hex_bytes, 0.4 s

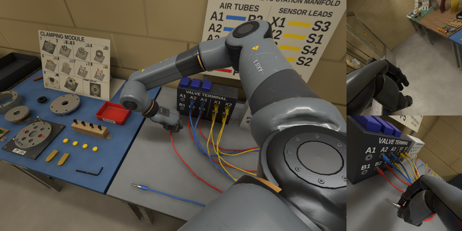R -9 532 413, 6 100 6, 100 -5 -5, 7, tips 16 34 123, 24 57 124, 6 59 124, -13 42 57. L -541 101 -218, -1 100 0, 99 1 -14, 22, tips 16 -28 124, 25 -66 124, 6 -66 124, -13 -40 66. Base. Head -35 48. Camera 611, 0 74 67, 100 0 0

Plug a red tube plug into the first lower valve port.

9618BE9207AE7E9AE2FEA8117FE8058008008008008008007FF80C801800800800800800800C4E800800800800800800800800800800800800800800800800800
